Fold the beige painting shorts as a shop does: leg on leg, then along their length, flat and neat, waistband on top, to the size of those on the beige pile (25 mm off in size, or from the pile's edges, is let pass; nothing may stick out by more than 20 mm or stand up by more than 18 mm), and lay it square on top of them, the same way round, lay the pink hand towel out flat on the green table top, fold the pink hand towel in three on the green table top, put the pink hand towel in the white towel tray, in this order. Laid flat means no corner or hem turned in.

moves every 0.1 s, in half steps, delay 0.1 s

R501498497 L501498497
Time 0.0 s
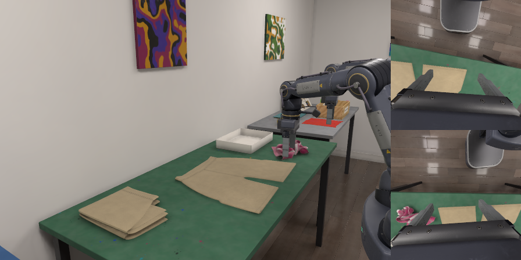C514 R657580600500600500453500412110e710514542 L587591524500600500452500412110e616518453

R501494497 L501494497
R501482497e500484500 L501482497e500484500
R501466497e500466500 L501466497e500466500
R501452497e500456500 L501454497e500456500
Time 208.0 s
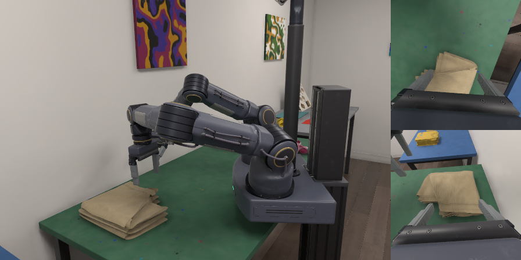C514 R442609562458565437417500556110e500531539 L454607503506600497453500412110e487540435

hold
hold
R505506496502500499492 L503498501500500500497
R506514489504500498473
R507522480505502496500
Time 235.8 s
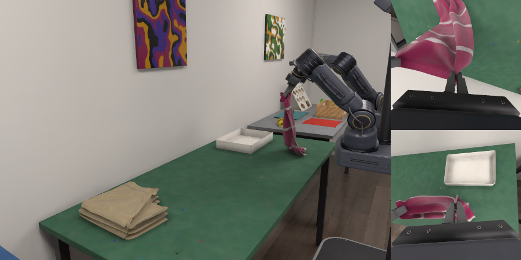C514 R642557715449586507542517589005e684514633 L625557679462586535458518411005e623509584

R505434487505508507500e519492483 L498434490506504508500
R504432485505506507500e519492483 L497432488503504507500
R504432485503506507500e518492486 L498432490503506507500
R505434487504508509500 L498434490503506507500
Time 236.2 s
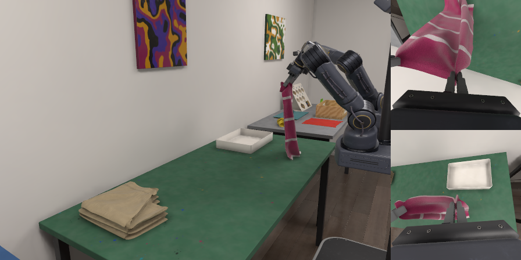C514 R643545712446583512546517587005e689512629 L624545677459583539454518413005e627505579

R504432485504508509500 L497432488506504508500
R504434483505508507500 L497434488506504508500
R503432481505508507500e527486486 L497432488504506509500
R501434482503508507500e536478489 L496432486503506507500
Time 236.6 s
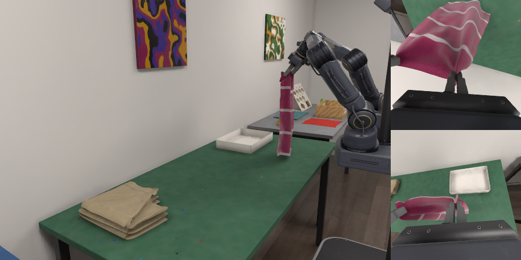C514 R643528708442579519550517585005e693510626 L622529674456579543450518415005e631502575

R502434484504506509500e532480493 L496434486505504507500
R502440484503506507500e530484494 L497440488505504507500
R503450486502506506500e531482496 L498448490503504507500
R502460488502504506500e523488497 L499460494
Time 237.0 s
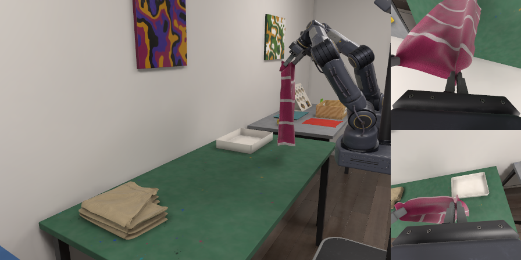C514 R643516705439575523553517583005e700506624 L621516672454575547447518417005e634500573

R501472493e510496498 L500474496502502504500
R501486497501502502500e502500499 L501486497
hold
hold
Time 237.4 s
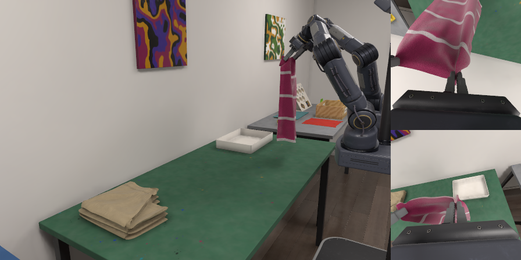C514 R643508703437573526555518582005e703504624 L620509670452573548445518419005e636499573

hold
hold
hold
hold
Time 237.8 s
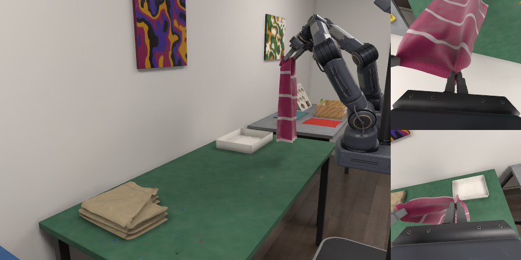C514 R643509703437573526555518581005e703504624 L620508670452573548445518419005e636499573

hold
hold
hold
hold
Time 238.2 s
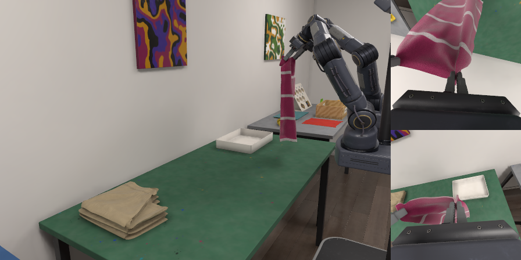C514 R643509703437573526555518581005e703504624 L620508670452573548445518419005e636499573

hold
hold
hold
hold
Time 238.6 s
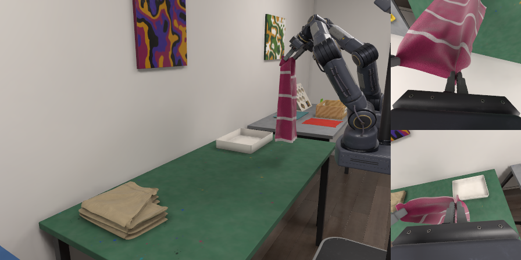C514 R643509703437573526555518581005e703504624 L620509670452573548445518419005e636499573

hold
hold
hold
hold
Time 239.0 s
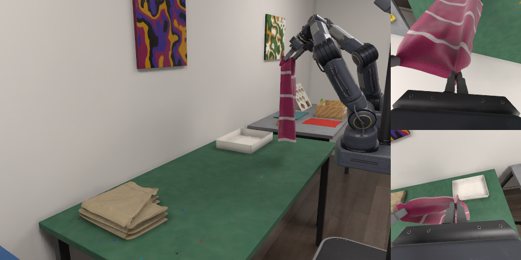C514 R643509703437573526555518581005e703504624 L620509670452573548445518419005e636499573

hold
hold
hold
hold
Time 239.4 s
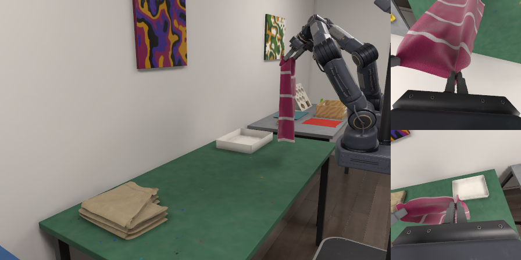C514 R643509703437573526555518581005e703504624 L620509670452573548445518419005e636499573

hold
hold
hold
hold
